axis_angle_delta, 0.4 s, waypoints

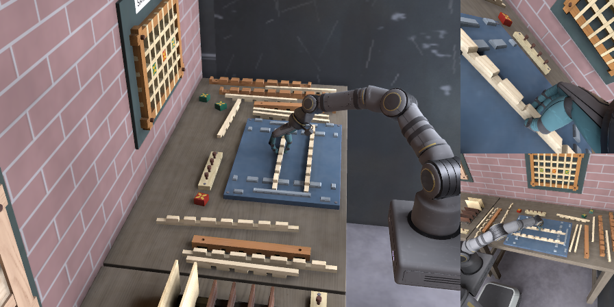R 535 -364 23, 0 -3 -100, 100 0 0, 20, tips 12 23 105, 18 56 105, 3 56 106. Base. Camera 408 1294 1072, 16 -83 -54, -99 -17 -2

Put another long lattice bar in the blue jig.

position: 0.0 0.1 1.6; rotation: -0.92 -0.39 -0.01 0.5; gripper: 2.1; thumb: 0.0 0.0 0.0; index: 0.0 0.0 0.0; middle: 0.0 0.1 0.0
base: 0.0 0.0 0.0
